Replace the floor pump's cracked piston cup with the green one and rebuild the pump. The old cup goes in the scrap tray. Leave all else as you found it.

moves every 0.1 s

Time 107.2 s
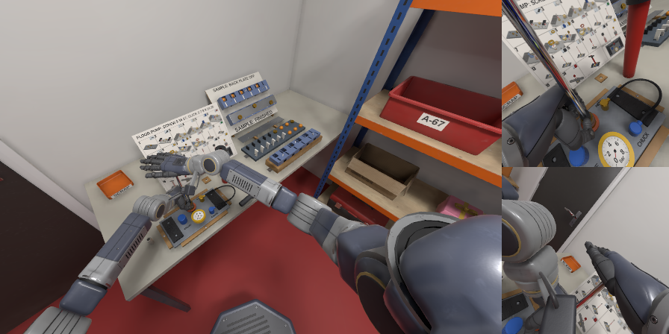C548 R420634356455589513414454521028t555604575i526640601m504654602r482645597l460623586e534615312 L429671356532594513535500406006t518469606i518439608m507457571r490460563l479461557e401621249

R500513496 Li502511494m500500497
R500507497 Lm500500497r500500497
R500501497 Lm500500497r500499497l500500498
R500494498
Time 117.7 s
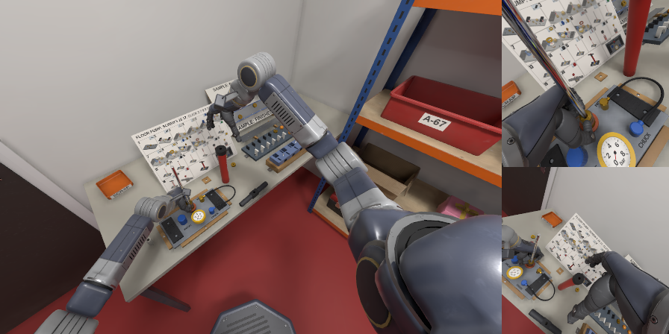C548 R473594373500600500418500557096t515487623i524606624m506607625r490540566l479539560e551586328 L430673355532594512535500406012t517473606i517434608m507456574r490460566l478461559e404623247

Lt500499500i501505500
Lt500498500i500505500
Lt500497500i500503500
Lt500499500i500502499
Lt501496498i501505497m500500497r500499498l500499498
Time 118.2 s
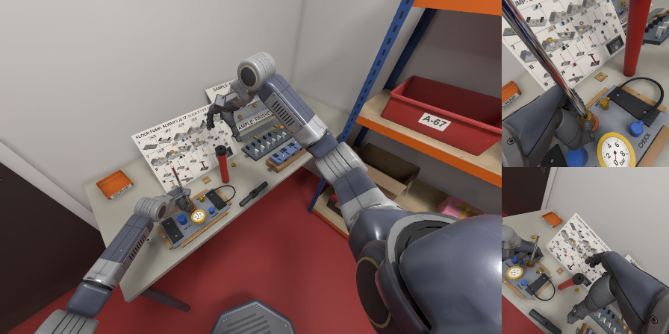C548 R473594373500600500418500557096t515487623i524606624m506607625r490540566l479539560e551586329 L430673355532594512535500406010t517472607i518438609m507456574r490460566l478461559e404623247

Lt501493497i502508496r500500497l501500497
L500491499m500500497l501499497
L500478499m500500497r500500497l501499497
L500464499i501508496m500500497r500500497e489491505
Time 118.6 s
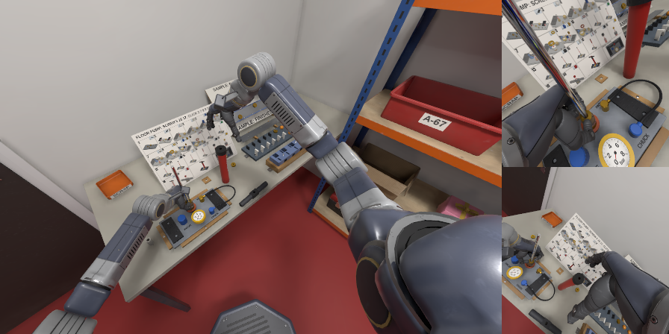C548 R473594373500600500418500558096t515487623i524606624m506607625r490540566l479539560e551586328 L430669355532594512535500406009t518471607i519438608m507456571r490460562l479460556e404623246

L501453499m500500497l500500498
L500448499m500500497r500500497l500500498
L500447499
L501447499m500500497r500499497l500499498e485481516
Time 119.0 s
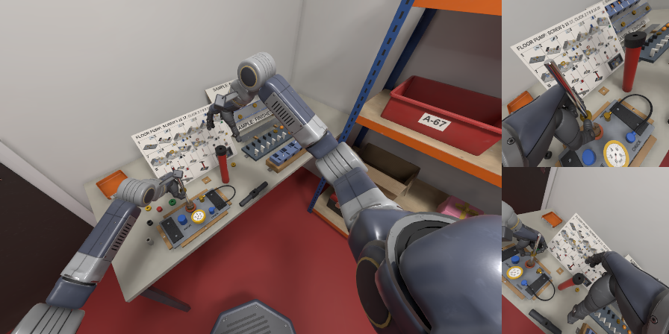C548 R473594373500600500418500557096t515487623i524606624m506607625r490540566l479539560e551586329 L430648355532594513536501407009t518471607i518438608m507456567r490460559l479460554e398618250

L501447499e484478518
L500447499m500500497l500499498e486477519
L501448499m500499498r500499499e489476519
L501448499e490474520
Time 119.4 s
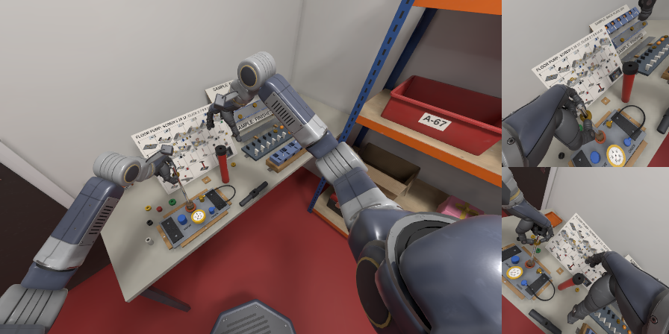C548 R473594373500600500418500557096t515487623i524606624m506607625r490540566l479539560e551586328 L430624354532594512536500407010t518471607i518438608m507456564r490459557l478459552e392608257

L500448499e490472520
L489457493t499494496m500500499r499499499
L476471484500499500500
L466492478500498499500
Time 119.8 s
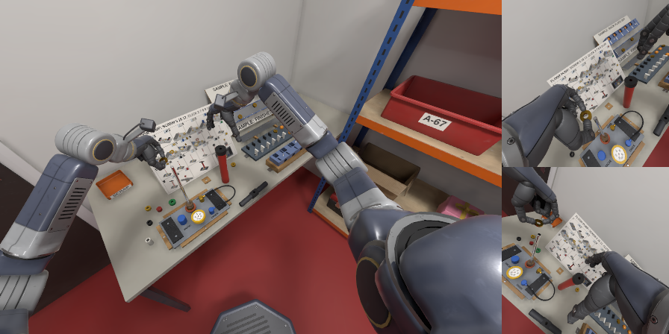C548 R473594373500600500418500558096t515487623i524606624m506607625r490540566l479539560e551586328 L425606351531594512536500407010t518471607i518437608m507455563r490458556l478459551e387600260

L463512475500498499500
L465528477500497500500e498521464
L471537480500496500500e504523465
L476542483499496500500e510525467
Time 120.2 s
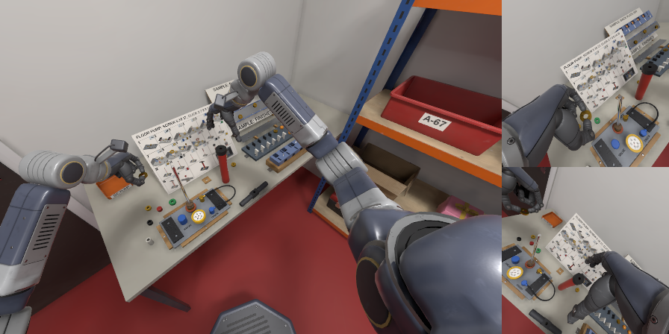C548 R473594373500600500418500557096t515487623i524606624m506607625r490540566l479539560e551586329 L410617342532594514541500409010t518471607i518437608m507455562r490458556l478459551e387609245

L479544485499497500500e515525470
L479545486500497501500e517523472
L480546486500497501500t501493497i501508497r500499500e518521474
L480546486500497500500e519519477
